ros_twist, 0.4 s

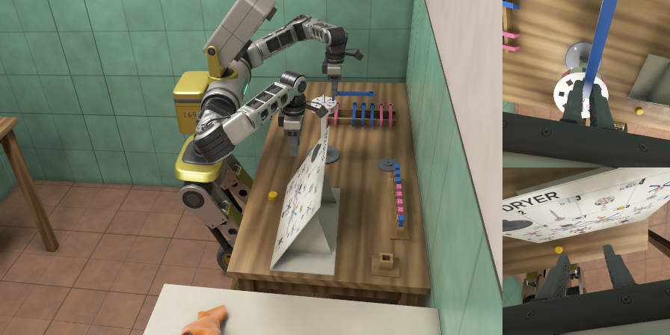R 305 -276 317, 0 0 -100, -3 -100 0, 46. L 411 148 281, 0 0 -100, -3 -100 0, 11. Base. Camera 437 -1565 1165, -17 80 -58, 99 15 -8

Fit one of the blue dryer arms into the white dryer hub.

right_twist: {linear: {x: 0.000, y: 0.000, z: 0.000}, angular: {x: 0.00, y: 0.00, z: 0.00}}
right_gripper: {position: 0.046}
left_twist: {linear: {x: -0.003, y: 0.001, z: -0.016}, angular: {x: 0.00, y: 0.00, z: 0.00}}
left_gripper: {position: 0.000}
cmd_vel: {linear: {x: 0.000, y: 0.000}, angular: {z: 0.000}}
